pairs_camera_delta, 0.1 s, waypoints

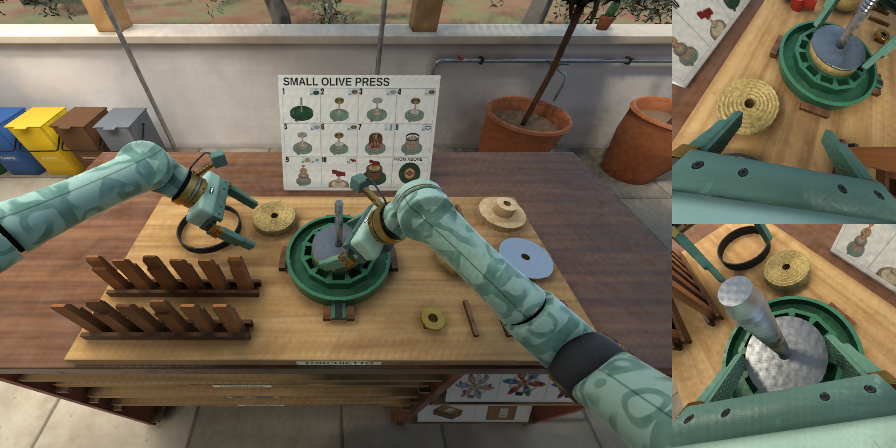R 10 39 582, -57 29 77, 47 -66 59, 110. L -187 -3 618, 64 45 63, 14 74 -66, 110. Base. Head 0 48. Camera 553, 0 -67 -74

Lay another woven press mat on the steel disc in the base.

R: position x=+23 y=-6 z=-17 rotation rx=-0.1 ry=+0.3 rz=+0.3 | L: position x=+11 y=-43 z=+22 rotation rx=-0.4 ry=+0.6 rz=+0.0 | base forward=+0 left=+0 turn_left=+0.0 | head pan=+0.8 tilt=+0.0
